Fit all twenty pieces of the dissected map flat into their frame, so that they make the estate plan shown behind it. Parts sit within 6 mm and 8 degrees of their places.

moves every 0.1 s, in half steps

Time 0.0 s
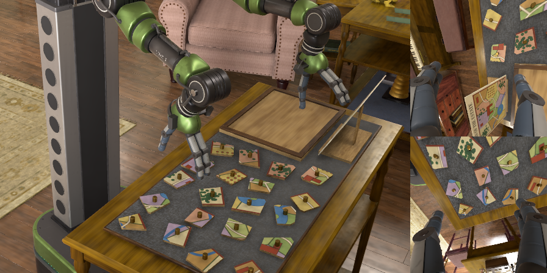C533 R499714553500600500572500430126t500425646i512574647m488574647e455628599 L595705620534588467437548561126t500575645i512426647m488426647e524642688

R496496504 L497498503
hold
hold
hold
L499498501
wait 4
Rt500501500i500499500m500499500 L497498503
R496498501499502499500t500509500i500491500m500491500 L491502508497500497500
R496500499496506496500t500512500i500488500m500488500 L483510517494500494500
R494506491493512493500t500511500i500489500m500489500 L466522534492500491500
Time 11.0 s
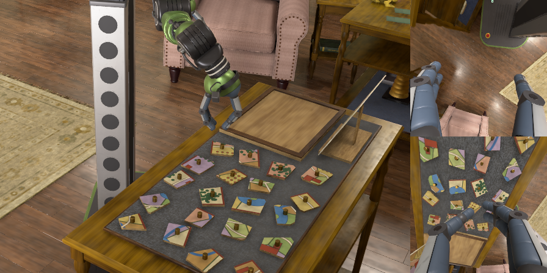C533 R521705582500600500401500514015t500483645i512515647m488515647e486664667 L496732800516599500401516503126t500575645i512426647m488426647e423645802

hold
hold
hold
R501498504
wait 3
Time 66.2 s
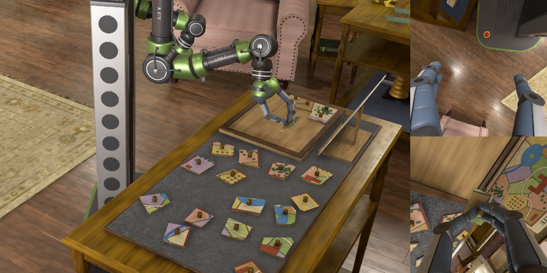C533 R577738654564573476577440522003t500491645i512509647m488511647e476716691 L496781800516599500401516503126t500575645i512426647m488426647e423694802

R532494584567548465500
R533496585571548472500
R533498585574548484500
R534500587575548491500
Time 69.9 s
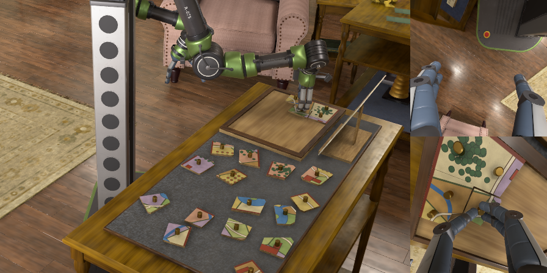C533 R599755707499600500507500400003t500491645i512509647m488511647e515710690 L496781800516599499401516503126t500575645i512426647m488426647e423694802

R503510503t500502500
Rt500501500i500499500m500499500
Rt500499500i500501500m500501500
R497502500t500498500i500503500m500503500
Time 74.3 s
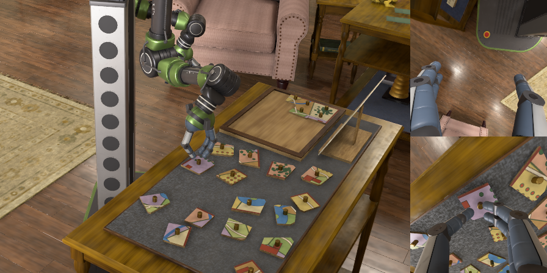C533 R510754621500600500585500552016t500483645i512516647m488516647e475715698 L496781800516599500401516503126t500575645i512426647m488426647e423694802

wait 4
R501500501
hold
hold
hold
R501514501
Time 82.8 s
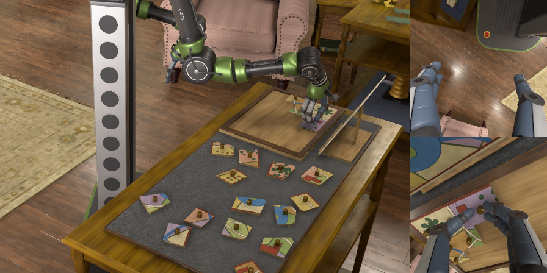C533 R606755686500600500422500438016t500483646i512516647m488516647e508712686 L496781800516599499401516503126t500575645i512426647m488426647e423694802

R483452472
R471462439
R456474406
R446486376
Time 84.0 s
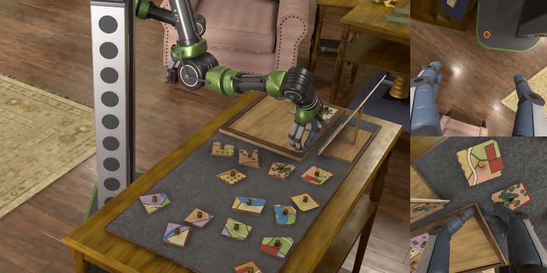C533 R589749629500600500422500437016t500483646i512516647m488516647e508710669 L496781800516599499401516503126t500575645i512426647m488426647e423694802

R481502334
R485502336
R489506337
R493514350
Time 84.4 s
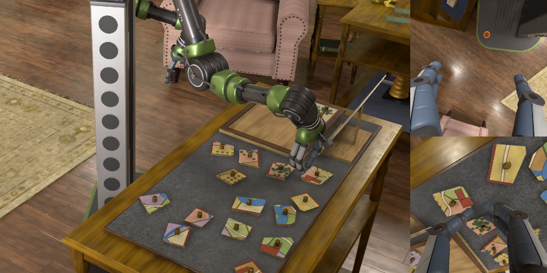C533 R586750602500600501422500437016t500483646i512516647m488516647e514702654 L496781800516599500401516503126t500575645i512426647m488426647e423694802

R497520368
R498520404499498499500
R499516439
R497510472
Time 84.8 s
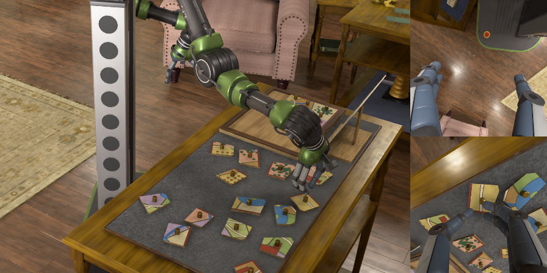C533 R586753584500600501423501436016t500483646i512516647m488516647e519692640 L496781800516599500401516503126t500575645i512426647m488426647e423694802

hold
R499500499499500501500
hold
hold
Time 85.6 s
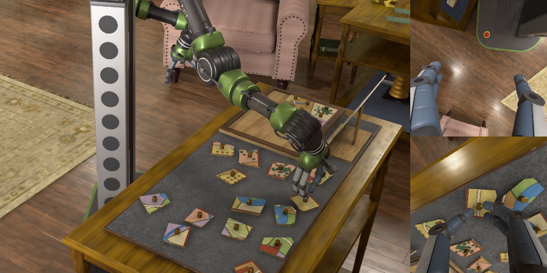C533 R586755582500600500423500436014t500484646i512515647m488515647e520690639 L496781800516599500401516503126t500575645i512426647m488426647e423694802

R500526503t500506500i500494500m500494500
R499516501t500506500i500494500m500494500
Rt500503500i500494500m500494500
Rt500503499i500498499m500497499
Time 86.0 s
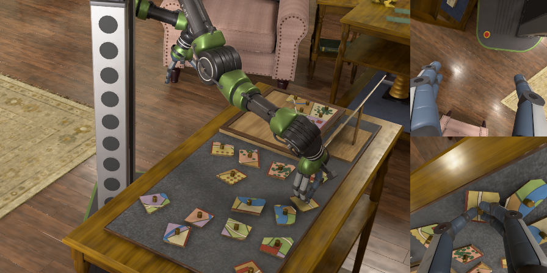C533 R587759582500600500423500436003t500490646i512509647m488509648e521690638 L496781800516599500401516503126t500575645i512426647m488426647e423694802

hold
Rm500499498
R499496501
R497478503
R499456504
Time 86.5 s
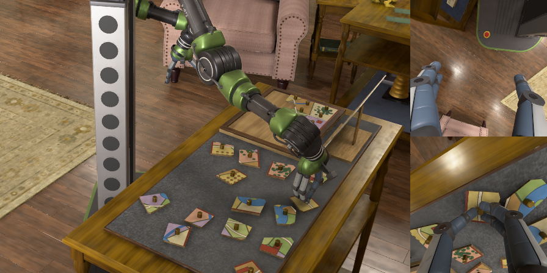C533 R586759582500600500423500436003t500490646i512509647m488510647e521690639 L496781800516599500401516503126t500575645i512426647m488426647e423694802

R497440517499498499500
R498434535499496499500
R498446572500492500500
R497460606500490500500
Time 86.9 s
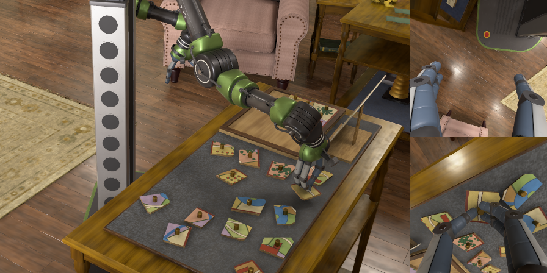C533 R586750587500600499424500435003t500490646i512509647m488510647e519694643 L496781800516599500401516503126t500575645i512426647m488426647e423694802

R497476637500486500500
R495488656500484500500
R495494667501482501500
R494496671501482501500
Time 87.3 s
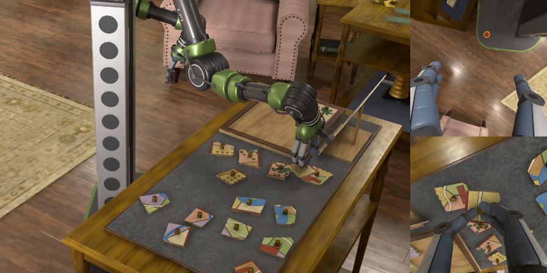C533 R586747610500600499430500429003t500490646i512509647m488510647e513704658 L496781800516599500401516503126t500575645i512426647m488426647e423694802

R494496671503482500500
R494498671501482499500
R495498670501482499500
R497498671500482500500
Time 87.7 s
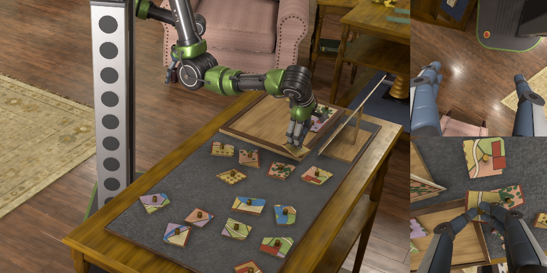C533 R585747637500600499437500422003t500490646i512509647m488510647e506711672 L496781800516599500401516503126t500575645i512426647m488426647e423694802

R497496671501482501500
R495498670501482501500
R495498670503482500500
R495498670501482499500
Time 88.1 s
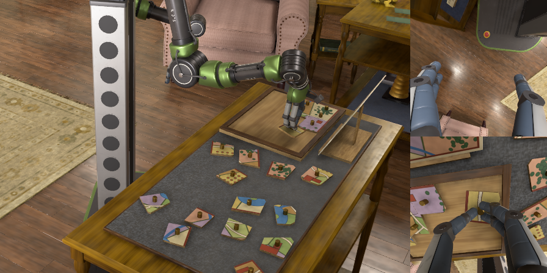C533 R585746664500600499445499416003t500490646i512509647m488510647e499714682 L496781800516599500401516503126t500575645i512426647m488426647e423694802

R495498670501482499500
R495498670501482499500
R495498670503484500500
R495498670503484500500
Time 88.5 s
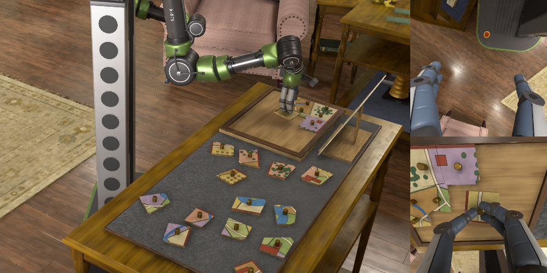C533 R584746691500600499454499411003t500490646i512509647m488510647e494715688 L496781800516599500401516503126t500575645i512426647m488426647e423694802

R495498670503482500500
R497498668500482500500
R497502665501482499500
R497508657501484499500
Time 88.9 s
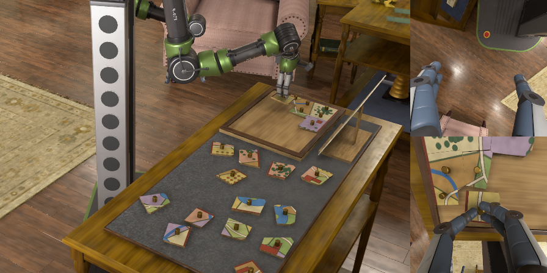C533 R584746718500600499462499407003t500490646i512509647m488510647e495715692 L496781800516599500401516503126t500575645i512426647m488426647e423694802

R496520633503486500500
R496530602503490500500
R498532564
R500528531501496499500
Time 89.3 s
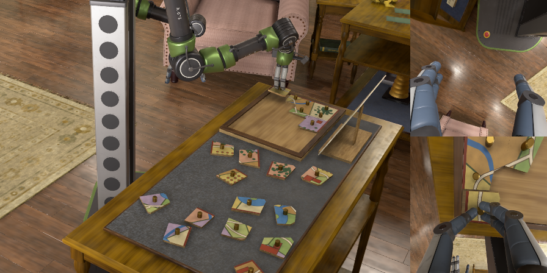C533 R583750736500600500469500405003t500490646i512509647m488510647e497714695 L496781800516599499401516503126t500575645i512426647m488426647e423694802

R500518511
hold
hold
hold
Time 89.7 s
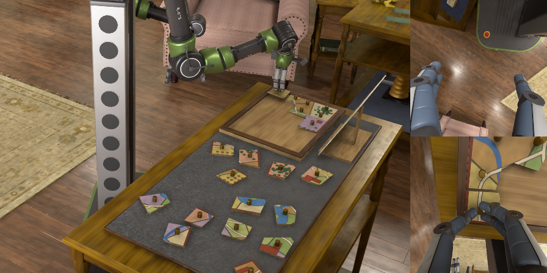C533 R583753738500600500470500405003t500490646i512509647m488510647e497714695 L496781800516599499401516503126t500575645i512426647m488426647e423694802

hold
R500502500500502500500
R501506501500504500500
R500512503
R499514501
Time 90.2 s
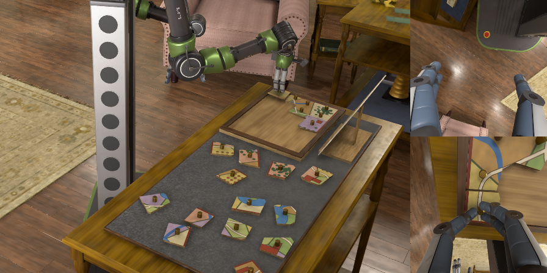C533 R583754738500600500468500405003t500490646i512509647m488510647e497714695 L496781800516599499401516503126t500575645i512426647m488426647e423694802

R500514500
R501512501
R501510501
R501510501
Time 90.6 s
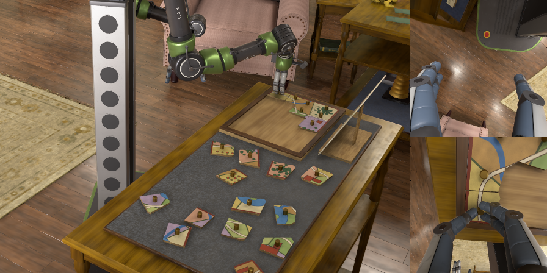C533 R584756738500600500468500405003t500490646i512509647m488510647e497714695 L496781800516599499401516503126t500575645i512426647m488426647e423694802

Rt500500499i500501500m500500499
Rt500496500i500504500m500503500
Rt500493500i500506500m500505500
Rm500505500
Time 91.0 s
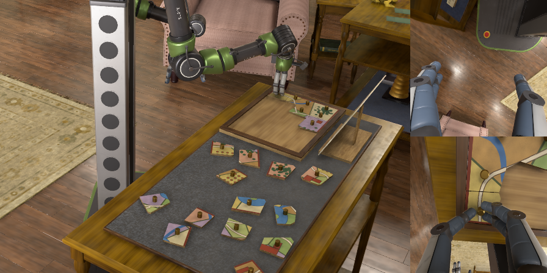C533 R584757739500600500468500405011t500485646i512514647m488513646e497714695 L496781800516599499401516503126t500575645i512426647m488426647e423694802

Rm500504500
Rm500502500
hold
R499496499
R499482499
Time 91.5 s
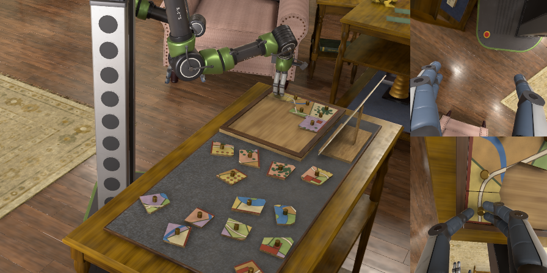C533 R584757739500600500468500405016t500483646i512516647m488516646e497714695 L496781800516599499401516503126t500575645i512426647m488426647e423694802

R499466499
R500454500
R500452500
R499464501
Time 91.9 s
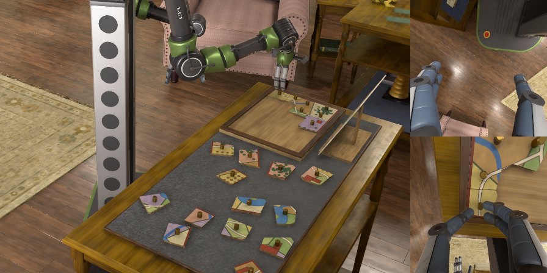C533 R584750739501600500468500405016t500483646i512516647m488516646e498714696 L496781800516599499401516503126t500575645i512426647m488426647e423694802

R497478500
hold
R499496499
hold
hold
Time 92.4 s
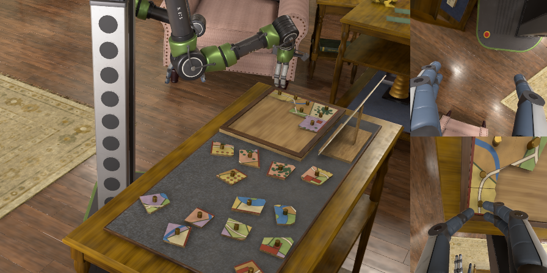C533 R584748738500600500468500405016t500483646i512516647m488516646e498714696 L496781800516599499401516503126t500575645i512426647m488426647e423694802

hold
B500499500
B496494500
B490484500
B483472500
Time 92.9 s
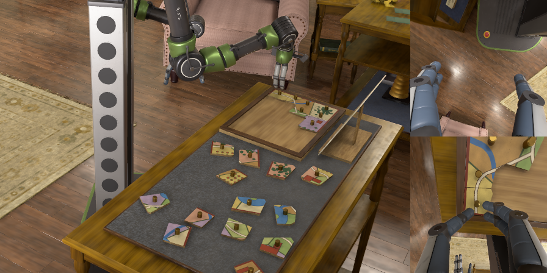C533 R582749736500600499468499405016t500483646i512516647m488516646e497714693 L494782797516599499401516503126t500575645i512426647m488426647e421694800

B477461499
B472452499
B469446499
B468444500
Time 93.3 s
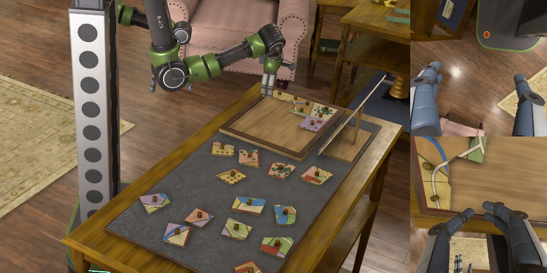C533 R568748714500600500468500405016t500483646i512516647m488516646e485714675 L481781776516599499401516503126t500575645i512426647m488426647e410694782

B468445499
B470449499
B473455499
B478463500
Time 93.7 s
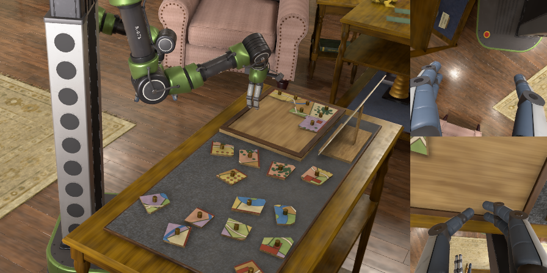C533 R555748693501600500467500405016t500483646i512516647m488516646e472714653 L468781755516599500401516503126t500575645i512426647m488426647e397694760

B484473500
B491484500
hold
hold
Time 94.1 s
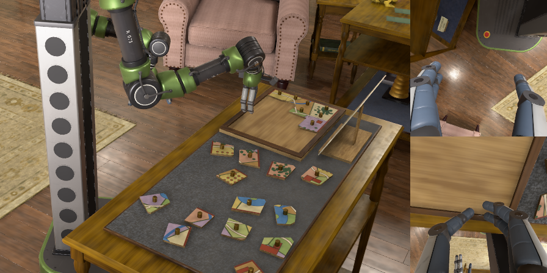C533 R552748687501600500467500405016t500483646i512516647m488516646e467714645 L464781749516599500401516503126t500575645i512426647m488426647e392694752

hold
hold
hold
hold
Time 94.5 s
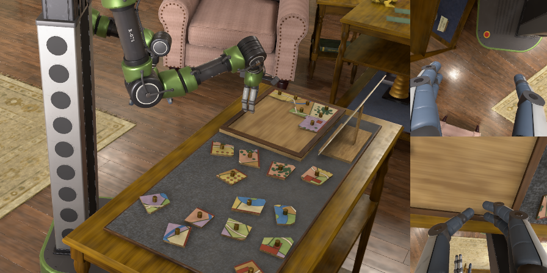C533 R552748688500600500468500405016t500483646i512516647m488516646e467714646 L465781750516599499401516503126t500575645i512426647m488426647e392694753

R500496483
R505496468
R509496432
R514496397
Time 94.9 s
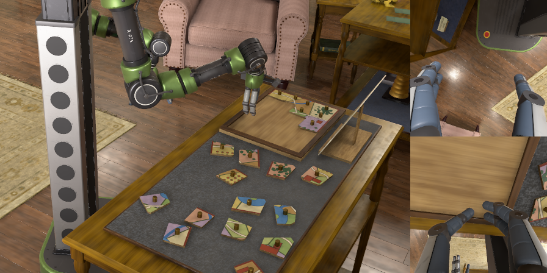C533 R553748682500600500468500405016t500483646i512516647m488516646e467714645 L465781750516599499401516503126t500575645i512426647m488426647e392694752

R517498363
R520498343
R520500335
R522500331
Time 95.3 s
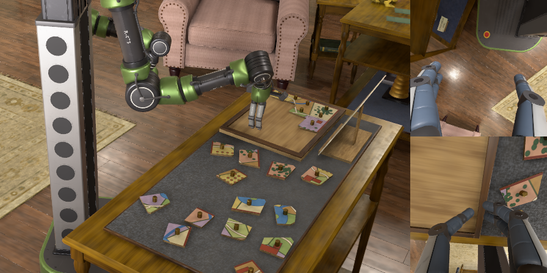C533 R557748657501600500467501405016t500483646i512516647m488516646e467714641 L465781750516599499401516503126t500575645i512426647m488426647e392694752

R522502331
R522502331
R522502331
R522502331
